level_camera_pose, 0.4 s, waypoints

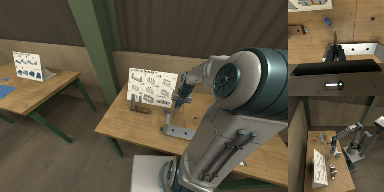R 223 501 415, -4 100 2, 97 4 -22, 11. Base. Camera 679, 0 69 72, 100 0 0
R556625354496600502597504478011 B500500500

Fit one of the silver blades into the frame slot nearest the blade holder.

R552628333500600501597500474000
